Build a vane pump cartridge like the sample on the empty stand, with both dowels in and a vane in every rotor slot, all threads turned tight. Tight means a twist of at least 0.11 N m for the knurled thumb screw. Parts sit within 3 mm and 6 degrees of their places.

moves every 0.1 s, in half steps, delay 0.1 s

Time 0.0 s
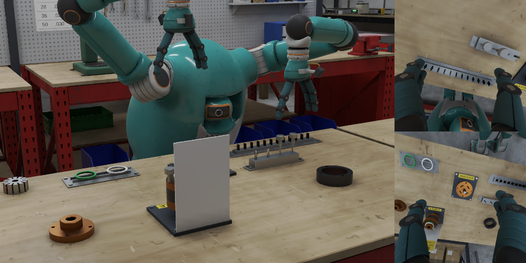C515 R490544591501600501575499566126t500425646i512574647m488574647e420507609 L570581620500600500425500434126t500575645i512426647m488426647e617534677

hold
R500492502e499486514 L500492500e501506496
R498476502e500456537 L500474502e499508494
R497462503498500500500e502432552 L500460502498500500500e495500493
R500462502e505426550 L500462500e493494494
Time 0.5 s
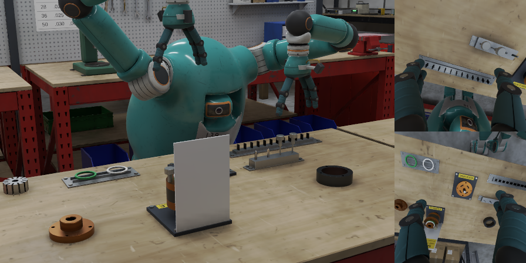C515 R490539591501600500575499566126t500425646i512574647m488574647e421499615 L570576620500600499425500434126t500575645i512426647m488426647e617535676

R500476498e510440539 L500478500e493502494
R503494495502500500500e510470521 L500498498502500500500e497514493
R503504497
hold
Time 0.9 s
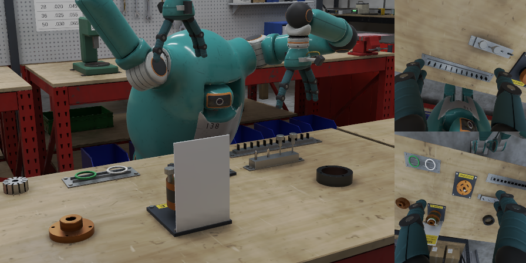C515 R490537591501600501575499567126t500425646i512574647m488574647e423491620 L571574620500600500425500434126t500575645i512426647m488426647e616537675

hold
hold
R500496500t500505500i500495500m500495500 L500498500t500495500i500505500m500505500
R500494500t500512500i500488500m500488500e498506489 L500496500t500488500i500512500m500512500e499488504
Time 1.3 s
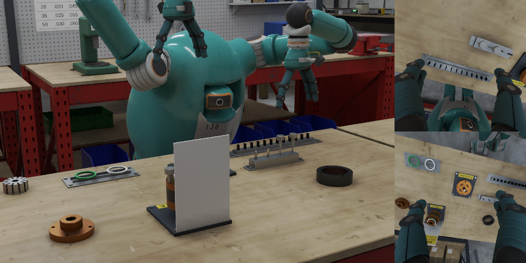C515 R490536591501600500575499566126t500426646i512572647m488572647e423491621 L570574620500600500425500434126t500574646i512428647m488428647e616536675

Rt500511500i500489500m500489500e497506487 L500496500t500488500i500512500m500512500e499486504
Rt500509499i500490499m500490499 Lt500490500i500511500m500511500
Rt500507499i500490499m500490499 Lt500493500i500511500m500511500
Rt500506500i500489500m500489500 Lt500495500i500511500m500511500
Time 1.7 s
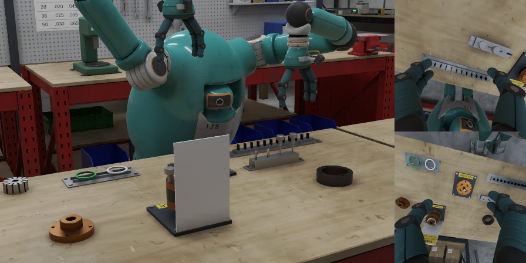C515 R490536591501600500575499567100t500440645i512557647m488557647e422492619 L570573620500600500425500434099t500559646i512443647m488443647e616535676

Rt500506500i500488500m500488500 Lt500495500i500511500m500511500
Rt500507500i500494500m500494500 Lt500494500i500511500m500511500 B500499499
Rt500508500i500495500m500495500 Lt500492500i500511500m500511500 B499495496
Rt500508500i500496500m500496500 Lt500491500i500511500m500511500 B497489490
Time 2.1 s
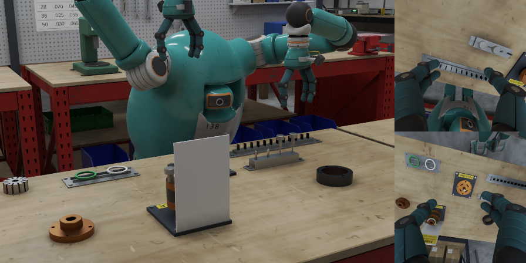C515 R489536591501600500575499566082t500448645i512547646m488547646e421492619 L570573619500600500425500434078t500552646i512457647m488457647e615535675

Rt500499500i500497500m500497500 Lt500491500i500512500m500512500 B495483484
Rt500509500i500489499m500489499 Lt500491500i500512500m500512500 B494477480
Rt500503500i500499500m500499500 Lt500492500i500512500m500512500 B493472476
Ri500499500m500499500 Lt500490500i500513500m500513500 B492469472
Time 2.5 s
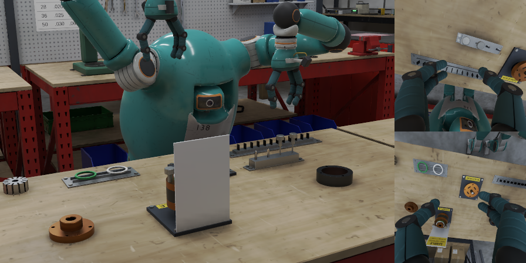C515 R474536587501600500579499562067t500455646i512540646m488540646e408492619 L556573611500600500421500438053t500541646i512471647m488471647e605535664

Rt500499500i500504501m500504501 Lt500489500i500513500m500513500 B491467469
Ri500503500m500503500 Lt500488499i500506499m500506499 B490466468
Lt500487499i500505499m500505499 B490465468
Rt500501500 Lt500487500 B491466469
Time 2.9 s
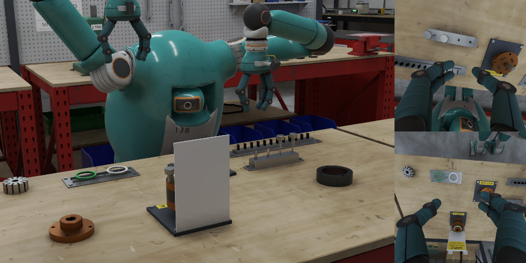C515 R450536583501600500584499554072t500454646i512544647m488544647e387492621 L534573599500600500416500446028t500527646i512482646m488482646e587535647

Lt500498500 B492469472
L502500500t500491496i500510497m500510497 B493473475
Lt500497499i500499500m500499500 B494477479
Lt500489497i500505498m500505498 B495482484
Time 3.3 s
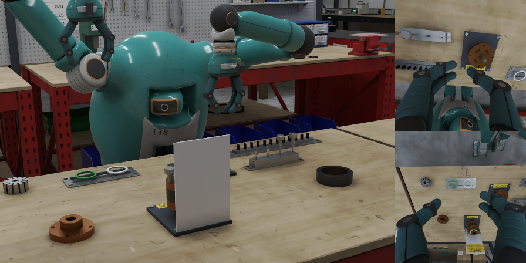C515 R429536581501600500588499547072t500455646i512544646m488544646e370492624 L514573591500600500412500453013t500518644i512487645m488487645e572534635

Lt500483494i500510496m500510496 B497488489
Lt500503501i500497501m500497501
Lt500507504i500494503m500494503
hold
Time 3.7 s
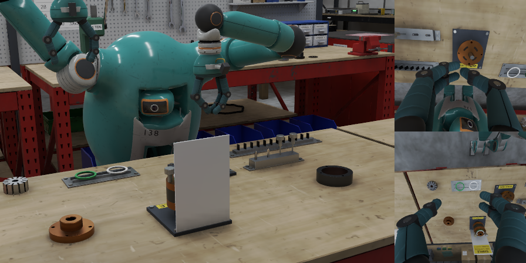C515 R424536581501600500589499546072t500455646i512544646m488544646e366492625 L509573589500600500411500455010t500514644i512487645m488487645e568534632

hold
hold
hold
hold
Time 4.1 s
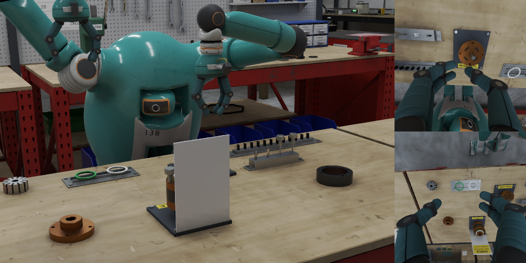C515 R424536581501600500589499546072t500455646i512544646m488544646e366492625 L510573589500600500411500454015t500517646i512484647m488484647e568535632

hold
L514500500500478500500e508482512
L528502497500454500500e519472523
L544504497500430500500e525482527
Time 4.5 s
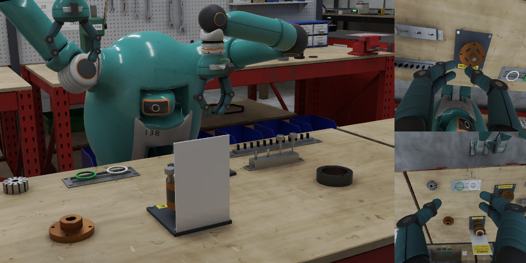C515 R424536581501600500589499546072t500455646i512544646m488544646e366492625 L512573589500600500419500441015t500517646i512484647m488484647e570531634

L554508496500414500500e531492531
L558512494500404500500
L558520496500402500500
L558526496500402500500
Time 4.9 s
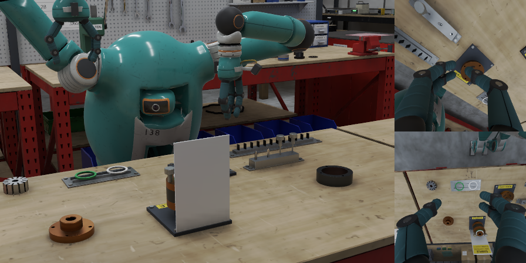C515 R425536581501600500589499546072t500455646i512544646m488544646e366491625 L524576588500600500475500403015t500517646i512484647m488484647e576531641

L558536496500404500500
L554558496500412500500
L546576497500426500500
L528572499500454500500
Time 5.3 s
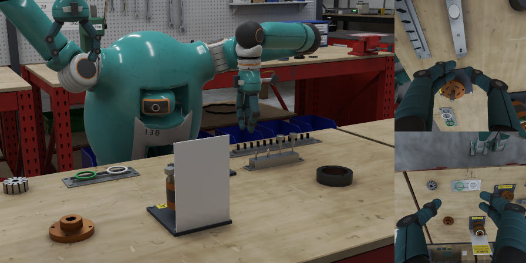C515 R425536581501600500589499546072t500455646i512544646m488544646e366491625 L536588587499600500538500408015t500517646i512484647m488484647e582536646

L510556500
L500532500
L498510500500500498500
hold
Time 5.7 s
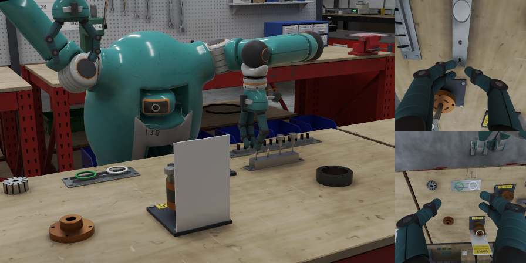C515 R425536581501600500589499546072t500455646i512544646m488544646e366491625 L537596587500600500545500411015t500517646i512484647m488484647e583539646

hold
L500500500
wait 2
L500510502
L500518502
L500524504
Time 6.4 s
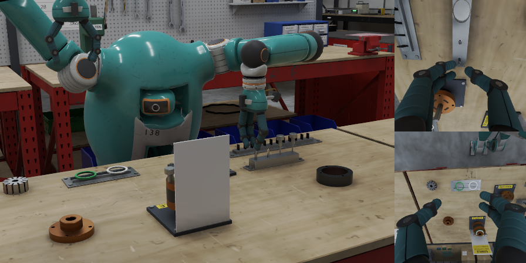C515 R425536581501600500589499546072t500455646i512544646m488544646e366491625 L537597587500600500545500411015t500517646i512484647m488484647e583540646

L500524504t500495500i500504500m500504500
L502520502i500505500m500505500
L500514500t500495500i500505500m500505500
L500508500t500495500i500505500m500505500e500496500
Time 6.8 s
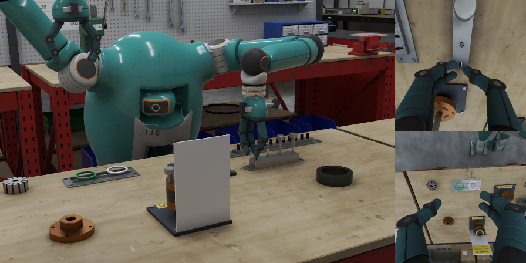C515 R425536581501600500589499546072t500455646i512544646m488544646e366491625 L537601588500600500545500411008t500513646i512488647m488488647e583542646

Lt500495500i500505500m500505500
Lt500495500i500505500m500505500
Lt500498499i500502499m500501499
Lt500495497i500504497m500503498
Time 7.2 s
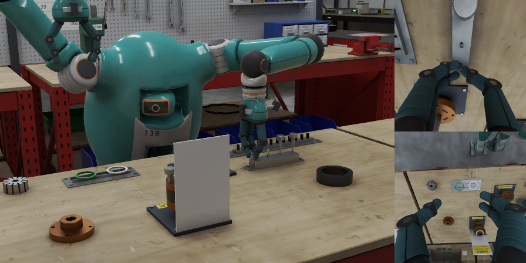C515 R425536581501600500589499546072t500455646i512544646m488544646e366492625 L537602588500600500545500411000t500508646i512491647m488493647e583541646

Lt500491495i500507496m500505497
Lt500491495i500509496m500506497
Lt500492496
L500496500t500493497
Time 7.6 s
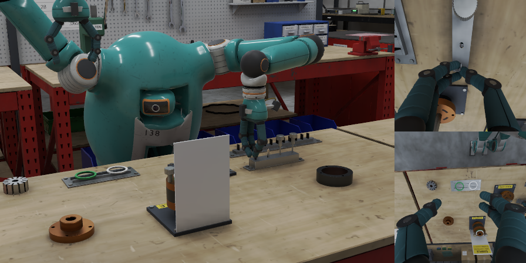C515 R425536581501600500589499546072t500455646i512544646m488544646e366492625 L537602588500600500545500411000t500506644i512492646m488497644e583541646

L500480500m500503499
L498460498500504500500
L484446494502520500500
L468444487502540500500
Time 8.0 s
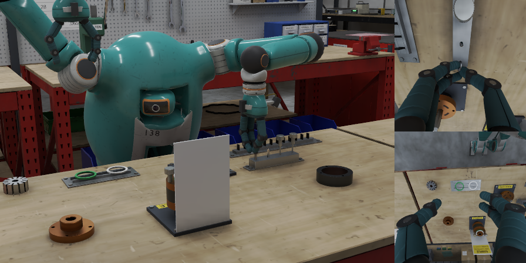C515 R425536581501600500589499546072t500455646i512544646m488544646e366492625 L537596587500600500543500410000t500506644i512492646m488497644e582538646

L449454481504564500500
L437466476506582498500
L431478474506588498500
L429482474504590498500
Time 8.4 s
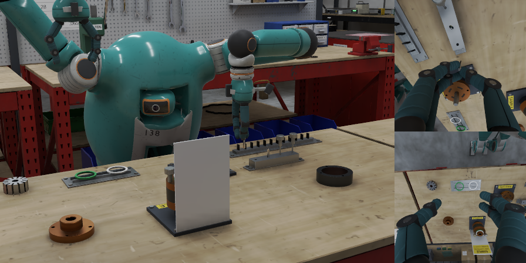C515 R425536581501600500589499546072t500455646i512544646m488544646e366492625 L525587583502600503493503400000t500506644i512492646m488497644e572536636

L429486476504590496500
L429492476502592494500
L431498476502590494500
L437504478502582496500
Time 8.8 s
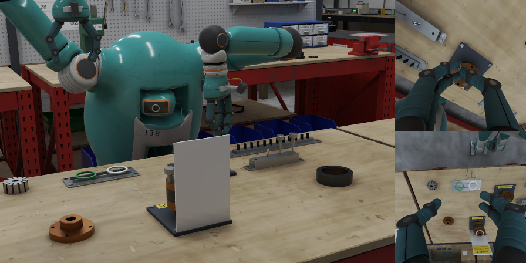C515 R425536581501600500589499546072t500455646i512544646m488544646e366492625 L510585578508600503433507426000t500506644i512492646m488497644e559535626

L456518485500556498500
L478530493498530498500
L494522498
L498510500
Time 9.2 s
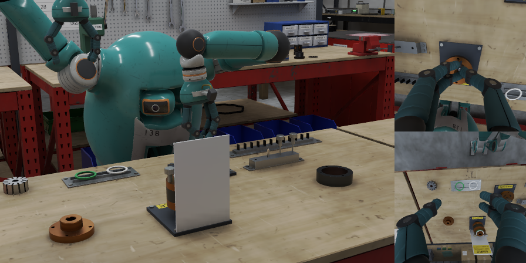C515 R425536581501600500589499546072t500455646i512544646m488544646e366492625 L502589575510599500411509455000t500506644i512492646m488497644e554538623

hold
L500500500
hold
hold
Li500510496
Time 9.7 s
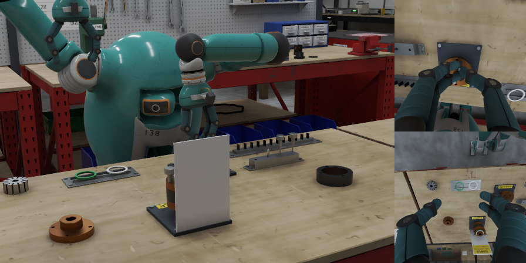C515 R425536581501600500589499546072t500455646i512544646m488544646e366492625 L502589575510599500411509454000t500506644i512492646m488497644e554538623

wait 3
L502502502
L506504504
L508504504
L510504504502500502500
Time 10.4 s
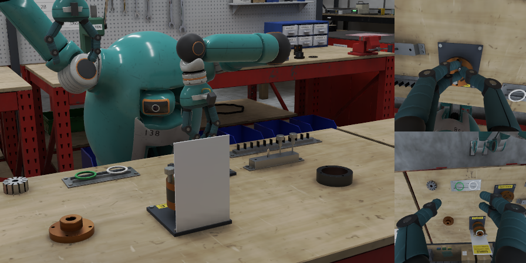C515 R425536581501600500589499546072t500455646i512544646m488544646e366492625 L503590576510599500411509454000t500506644i512492646m488497644e555538623

L510504506
L506506506
L502506502
L500506500
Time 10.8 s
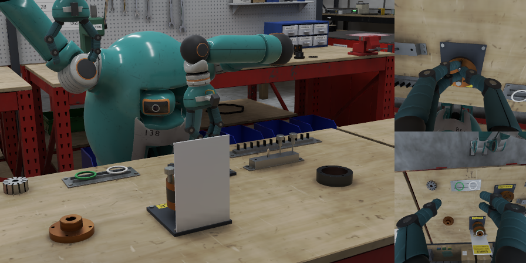C515 R425536581501600500589499546072t500455646i512544646m488544646e366492625 L505591577509600500411509454000t500506644i512492646m488497644e557539624

L500506500
L500506500
L500508500
L500508500
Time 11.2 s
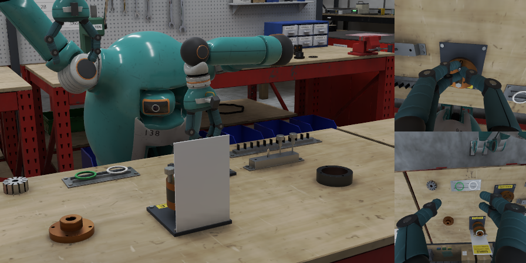C515 R425536581501600500589499546072t500455646i512544646m488544646e366492625 L505592577509600500411509454000t500506644i512492646m488497644e557540624

L500508500
L500508500
L500508500
L500506500
